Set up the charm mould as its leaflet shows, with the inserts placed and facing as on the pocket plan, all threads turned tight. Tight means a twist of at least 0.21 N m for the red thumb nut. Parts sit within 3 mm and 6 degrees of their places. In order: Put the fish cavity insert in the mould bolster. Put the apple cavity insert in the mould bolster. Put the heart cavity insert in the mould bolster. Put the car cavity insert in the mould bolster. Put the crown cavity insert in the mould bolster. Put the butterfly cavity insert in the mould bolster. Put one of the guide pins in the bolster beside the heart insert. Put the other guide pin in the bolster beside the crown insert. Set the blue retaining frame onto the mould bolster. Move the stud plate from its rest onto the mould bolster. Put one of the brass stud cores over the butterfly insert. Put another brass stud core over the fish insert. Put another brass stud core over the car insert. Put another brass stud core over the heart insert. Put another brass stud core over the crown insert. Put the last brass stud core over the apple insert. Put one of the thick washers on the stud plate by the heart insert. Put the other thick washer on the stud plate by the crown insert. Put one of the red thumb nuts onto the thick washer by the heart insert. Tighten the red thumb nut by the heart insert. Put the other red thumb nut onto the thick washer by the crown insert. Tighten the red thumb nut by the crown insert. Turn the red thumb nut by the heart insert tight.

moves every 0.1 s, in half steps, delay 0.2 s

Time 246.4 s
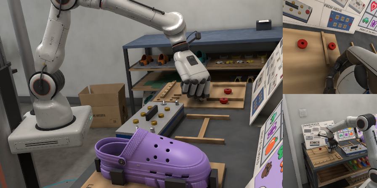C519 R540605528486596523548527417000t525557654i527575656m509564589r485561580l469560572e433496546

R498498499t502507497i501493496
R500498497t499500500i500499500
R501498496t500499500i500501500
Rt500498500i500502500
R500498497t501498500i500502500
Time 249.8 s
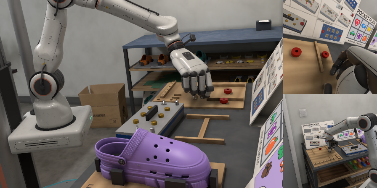C519 R544602522500600501550501414013t524542655i524592657m509562605r486557593l470555585e428494549

R491494508498502499500
hold
R497498503
hold
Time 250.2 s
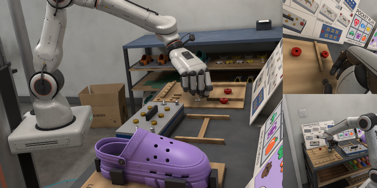C519 R543601523500600501549501413013t524542655i524592657m509562605r486557593l470555585e428494549

hold
R498508499500498500500t500502500i500497500
R500518500t500502499i500497499
R498524499t501508497i502492497m500500497r500500497l500501497
R498520499t500501499i500498499m499500500r500500501l501500500
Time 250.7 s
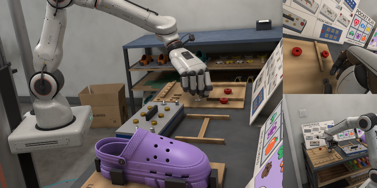C519 R543602523500600501550500413013t524542655i524592657m509562605r486557593l470555585e428494549

R497512500500500500500t501505498i501494498m500500497r500500498l500500498
Rt499497502i499502502m500500502r500500502l500500502
R497500500i499502502l500500501
Ri499504502
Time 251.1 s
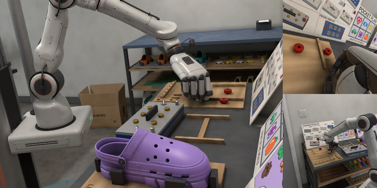C519 R543606523500600501550501414006t525547653i525586655m509562604r486557593l470555584e430494549

Rt500502501i500500502
Rt500505500i500497501
Rt500506500
Rt500505500i500496501
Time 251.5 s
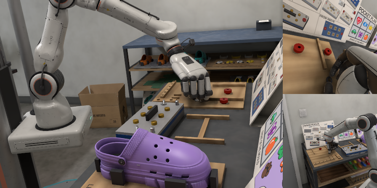C519 R543606523500600500550500414005t524547655i525586656m509561605r486557594l470555585e430494549

Rt500499499i500500501
Rt501501498i501498499m500500499r500500499l500500499
Rt501504497i501496498m500500495r500500496l501500496
Rt501505498i501495498
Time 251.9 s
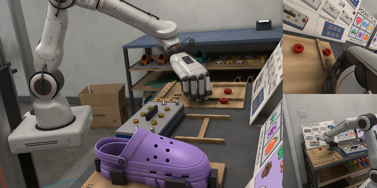C519 R543606523500600500550500414003t524549655i525585657m509561605r486557594l470555585e430494549

R497498500m500500495r500500496l501501496
R497484500m500500495r500500496l501501496
R498464499t500506498i500495498r500500496
R498436496m500500496r500501496l501501497
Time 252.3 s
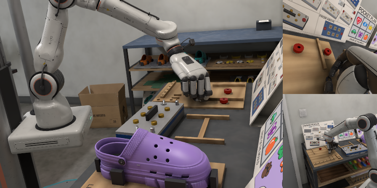C519 R543605523500600500550501413003t525549654i526584656m509562599r486557588l470556579e429494549

R490420490i501494498m500500496r500501496l500501497
R474426466i501495498m500500496r500501496l500501497
R455446441i501494497m500500496r500501496l500501497
R442474422t501506497m500501497l500501497
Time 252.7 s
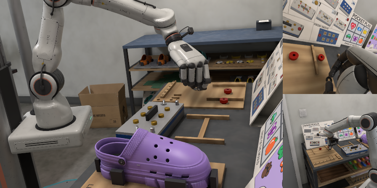C519 R541591520500600500550500414003t524549655i526584657m509562593r486558583l470558575e422492548

R436490417m500501497r499502498
R434498416m500502498r499502498l500501499
R435498415
R435500415
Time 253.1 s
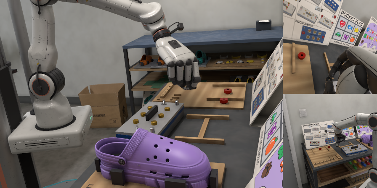C519 R529587505500600501550501414003t524549655i525584656m509563590r486559581l469559573e413489547

R434498413
R434498416
R434498416
R434500416
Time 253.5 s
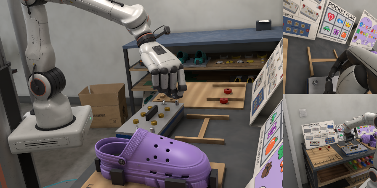C519 R513587485500600502551502414004t524549655i525584656m509564589r486560580l469559572e402488547

R435498415
R434498413
R434498416
R437500421
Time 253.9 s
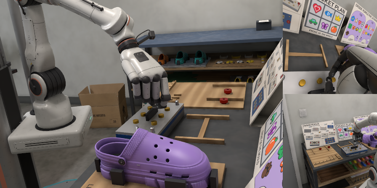C519 R499587466500600502551502414004t524549655i525584656m509564589r486560580l469559572e398488548

R446504430
R467516455
R485528480
R497522497
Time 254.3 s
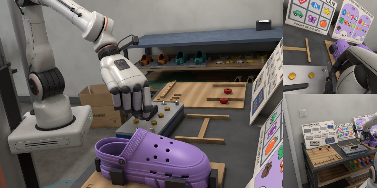C519 R488589452501600502551502414004t524549655i525584656m509564589r486560580l469559572e399488547

Rt501505498i501495498r500501499
Rt501506498
Rt501504498i501497498
Rt501503499i500498499m500500502r500500501l501499501
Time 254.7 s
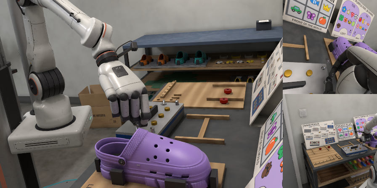C519 R487592452500600502550501414004t524549655i525584656m509564589r486560580l469559572e400488546

Rm500499504r500499503l501499503
R500500500m500499504
Rm500499503r500499503l501499503
hold
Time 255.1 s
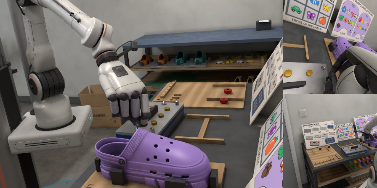C519 R487592452500600501550501414003t525549655i525584657m509563592r486560582l469558575e400488546

hold
R499502502498500499500
R499506502498500496500
hold
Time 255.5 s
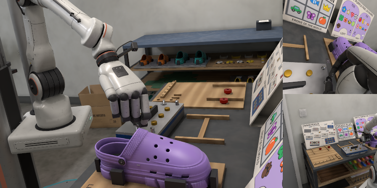C519 R487592452500600501550501414003t525549655i525584657m509563594r486559584l470558576e400488546

R500500500500502497500
hold
hold
R499500502
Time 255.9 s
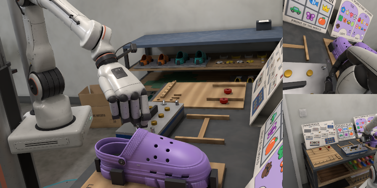C519 R487593452502600501550499413003t525549655i525584657m509563594r486559584l470558576e399488546

R497500503498498499500
hold
R497498500
hold
hold
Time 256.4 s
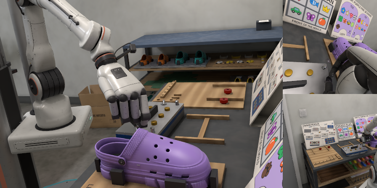C519 R487593452503600500550498414003t525549655i525584657m509563594r486559584l470558576e399488547

R500502500
hold
R499504502
R499506502
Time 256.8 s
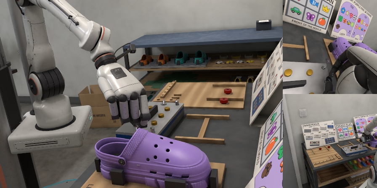C519 R487593452503600500550499414003t525549655i525584657m509563594r486559584l470558576e399488547

R500508500
R500510500
R499510502
R499510502
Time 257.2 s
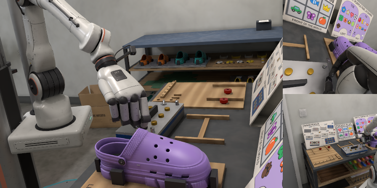C519 R487595452503600500551499414003t525549655i525584657m509563594r486559584l470558576e399488546

R502506501
hold
hold
hold
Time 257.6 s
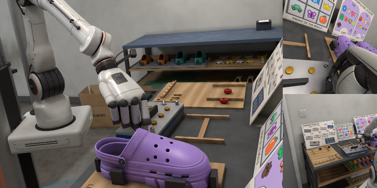C519 R487597452503600500551499414003t525549655i525584657m509563594r486559584l470558576e400488545

Rt500501499i500498499
Rt500501500i500499500
Rt500499500i500501500
Rt500498500i500502500
Rt500497500i500503500
Rt500494500i499506500m500499504r500499503l500499502
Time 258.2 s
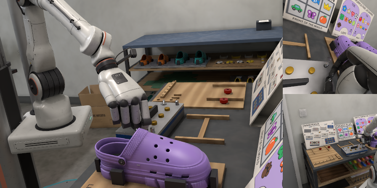C519 R487597452503600500550498414003t525549655i525584657m509563594r486559584l470558576e400488545

Rm500499508l499500504
Rt500496500m500500508l500500504
Rm499500507r500500503l500501504
Rl501500502
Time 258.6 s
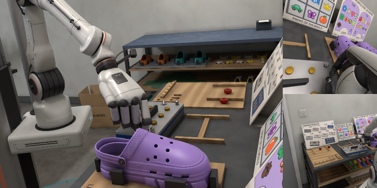C519 R487597452503600500550498414012t525543655i525591657m509561599r486558587l469557579e400488545

Rr500500503l500500502
Rm500500501r500500503l500499502
R499490502m500501501
R499472502r500500503l501499501
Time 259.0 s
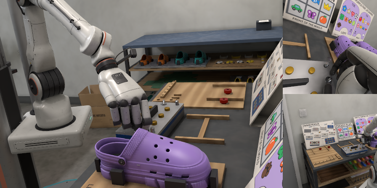C519 R487597452503600500550499414013t524542655i524591657m509561604r486558590l469557582e400488545

R500458500r500499502l501499501
R500454500m500500501
R500466500r500499501
R500482500
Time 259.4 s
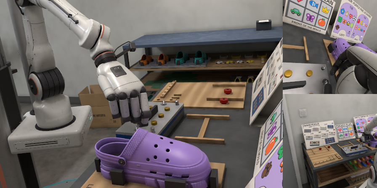C519 R487591452503600500550498414014t524542655i524592657m509562605r486557593l470556584e398488547

hold
hold
hold
Rt500499501i500502502m500500501
Rt500490511i498513514m499501516
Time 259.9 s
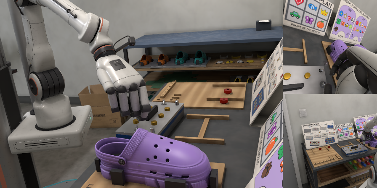C519 R487587452503600500550498414013t524542655i524592657m509561605r486557594l470556584e397488548

Rt499473521i499532521m498514544
Rt501455520i504547517m498554566
Rt499458510i510540506m498585554
Rt498470500i505521499m500572527
Ri506508498m503538504
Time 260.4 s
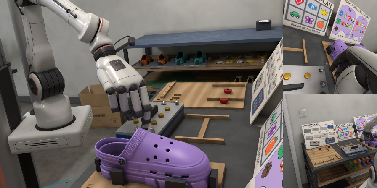C519 R487587452503600500551499414086t524506678i525635679m506591665r486557594l470556584e397488548

Rt498494498m503511499
hold
hold
hold
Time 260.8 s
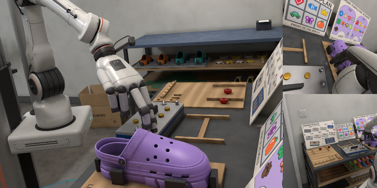C519 R487587452503600500551499414136t522486676i532648677m509647678r486557594l470556584e397488548

hold
R500490500t500511502i500492501m500495500
R502478501t500516502i500486501m500489500
R508470506t500516501i500486501m500488500
R517470514500498500500t500511500i500488500m500488500
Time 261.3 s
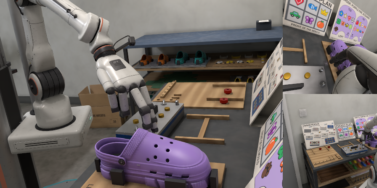C519 R487587452503600500551499414136t522487676i533647677m509648678r486557594l470556584e397488548

R531480525500496500500t500510500i500489500m500488500
R545492536500494500500t500513500i500489500m500488500
R553500543500492503500t500513500i500489500m500488500
R559500545502492501500t500510500i500489500m500488500
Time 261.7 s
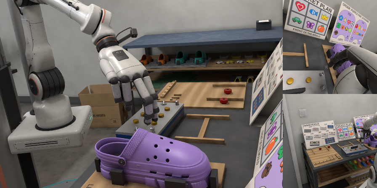C519 R491581455503600500552498414104t522505677i533629678m509632678r486557594l470556584e396488549

R557500544500492500500t500509500i500489500m500488500
R558498546500492500500t500509500i500488500m500488500
R558498546501492498500t500509500i500488500m500488500
R556500545501492498500t500509500i500488500m500488500
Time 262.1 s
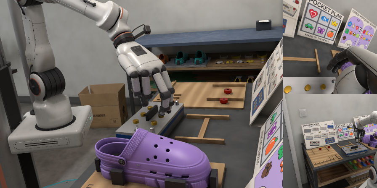C519 R503581464501600500556499417075t522519677i533614678m509617678r486557594l470556584e399488547

R556500542501492498500t500509500i500494500m500488500
R556500545501492498500t500508500i500494500m500495500
R556498545503492500500t500503500m500496500
R556498545502492501500t500499500i500499500m500499500
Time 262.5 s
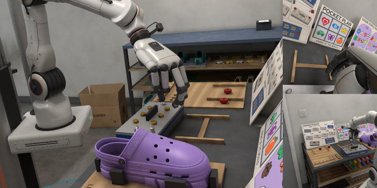C519 R518581474501600500561499421047t522531677i533600678m509600678r486557594l470556584e406489544

R557498544500492500500t500506499i500497499m500495499r500500499l500500499
R555500544501494498500t500502500i501500500m500499500r499500500l500500501
R555498544501492498500t500506499i500497499m500498499r500500499l501500500
R556498545501492498500t499499500i500501500m500501500r500500501l501500501
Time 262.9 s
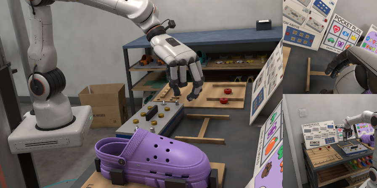C519 R530581484500600500566500425040t522536677i533597678m509596678r486557593l470556584e413490543

R556498545501492498500
R557500544501492498500
R556500542500492500500t500499500
R555498544500492500500
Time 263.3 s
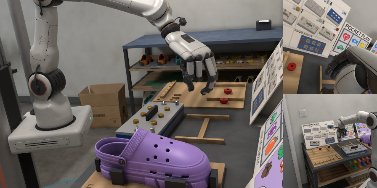C519 R542581493500600500569500428038t521537676i533597678m509596677r486557594l470556585e419491542

R555498544501494498500
R555498544501494498500
R553504543501492498500
R547510538501492498500
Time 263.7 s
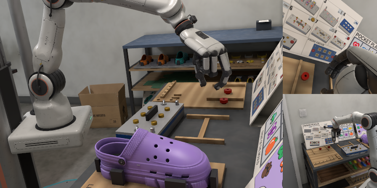C519 R554581502499600500573501432040t521536676i533597678m509597677r486557594l470556585e428494542

R533524526501494498500
R517534514
R505538507
R500534503
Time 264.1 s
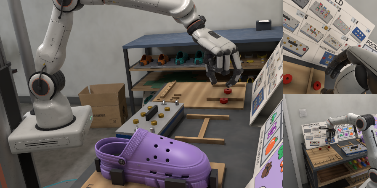C519 R564584510498600501577502436040t521536676i533597678m509597677r486557594l470556585e437498543

R497528500
R497522497
R497514497
hold
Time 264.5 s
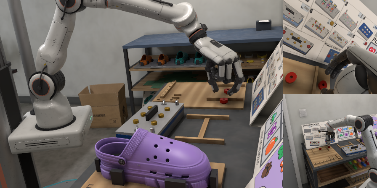C519 R565592510499600501577501436040t521536676i533597678m509597677r486557594l470556585e439499542

hold
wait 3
R497496500
hold
hold
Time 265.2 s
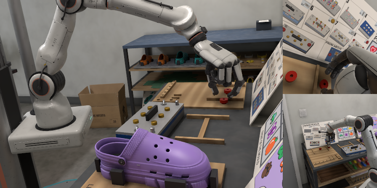C519 R565594510499600501577501436040t521536676i533597678m509597677r486557594l470556585e439499542

hold
R497512500
R497524500
R497530500
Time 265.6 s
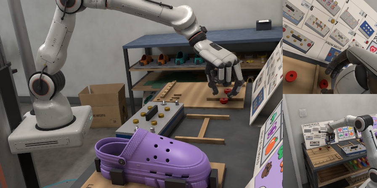C519 R565594510499600501577501436040t521536676i533597678m509597677r486557594l470556585e439499542

R497526500
R497516500
hold
hold
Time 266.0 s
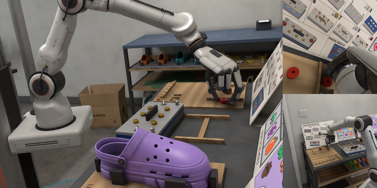C519 R565600510499600501577501436040t521536676i533597678m509597677r486557594l470556585e440500542

Rt500502500i500499500m500498500
Rt500508500i500493500m500493500
Rt500511500i500489500m500490500
Rt500502500i500499500m500499500
Rt501511497i499496499m500495498r500501497l500500498
Rt502521493i499491497m500491496r500500496l500500496
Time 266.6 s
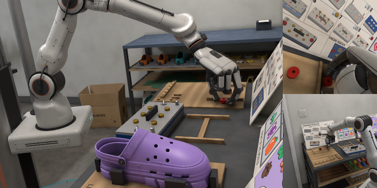C519 R565600510499600501577501436027t521542676i533591678m509591678r486557594l470556585e440500542

R497494500t503530490i498485496m499485495r500500496l501500496
R498480499t502523492i499487496m499488496r500500496l501501496
R498462499t501516495i499491497m500492497r500500496l501501496
R494436498r500500496
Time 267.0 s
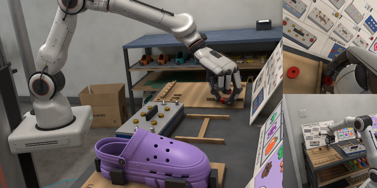C519 R565600510499600501577501436019t522548675i534589677m509588677r486557590l470556581e440500542

R484424497500504500500r500501496l500501497
R469438493500518500500t501518495i498490498r499501496l500501497
R457464493499536502500m499492497r499501496l500501497
R441486491499548502500t501521493i498489497m499490496r499501496l500501497
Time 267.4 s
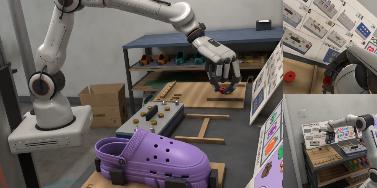C519 R564588510500600501576501435019t522548675i534589677m509588677r487557586l470557577e436497543

R430496488500552503500t502525491i498487495m499489495l500501497
R426500487500556503500m500488495r500502498l500501498
R423500487500558503500t502526490i498486495m500487495
R422502486499556504500t502527491r500502499
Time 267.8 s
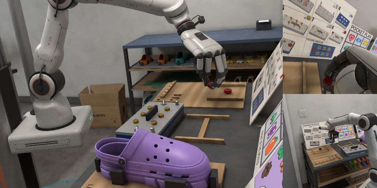C519 R550583508501600501547501412019t522548675i534589677m508587677r486558581l469559573e429494546

R422500486499556504500
R423502487499556504500
R423502487499556504500
R424500485499556504500t501525491i497486496r499501499
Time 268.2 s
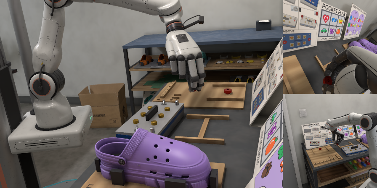C519 R533583505501600501506501400018t522548676i534589677m509587677r486560580l469559572e425493546

R424500485499556504500t501524491i497487496m499488495
R433502487502548504500t501523492
R445504489502540504500t501522492i498487496m500489496
R463510491499526504500
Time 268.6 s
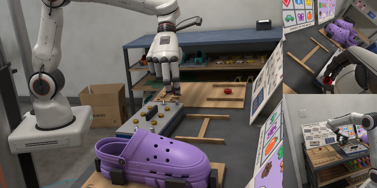C519 R517583502501600500465501406019t522548676i534589677m508587677r485561579l469559572e423492546

R481518495499514504500
R491514498t501522493
R496506499
Rt501519494i498489497m499491496
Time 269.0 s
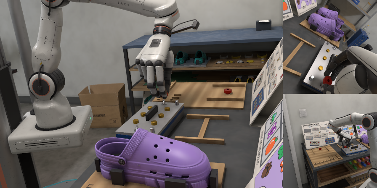C519 R511585501501600500450500413019t522548676i534589677m509587677r485561579l469559572e424492546

Rt500514496i498492498m500493498
hold
R500500503499500502500t500514496
R501502506496500502500t500513496i499492498
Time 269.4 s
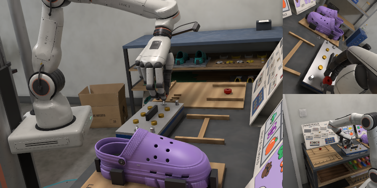C519 R511586501499600500450500413020t522547676i534589678m509587677r485561579l469559572e425493545

R499506504m499494497
R499508502i499493498
R498508499t500512496
R498508499
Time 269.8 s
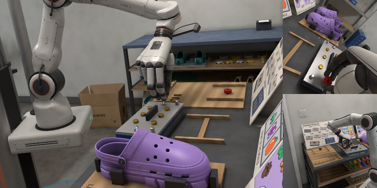C519 R511587502498600498450498413020t522547676i534589678m509587678r485561579l469559572e426493546

R498508499t500513496
R497508500t500515496i499492498m500493498
Rt501517495i499491497m500492497
hold
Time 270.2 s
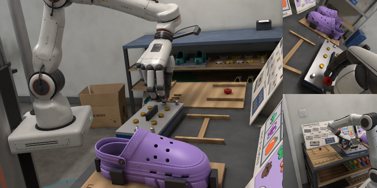C519 R511589502498600498450498413020t522547676i534589678m508587677r485561579l469559572e426493546

Rt501520494i498490497m500491496
Rt501522493i498489497m500490496
R500500500500504500500t501524492i498488497m500489496
R498500499503524500500
R498500496504546498500t501522492
R498500496503566497500t501521493i497489496m499490496
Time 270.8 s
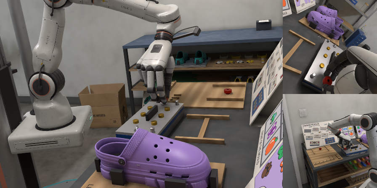C519 R511589502498600498449498414019t522548676i534589678m509587677r485561579l469559572e427493546

R498500496501580498500t501520494i498490497m499491497
R500500497502586501500t502519494i498491497m500492497
R498500499502586501500
R497502497501586498500t502518495i498492498m500493497
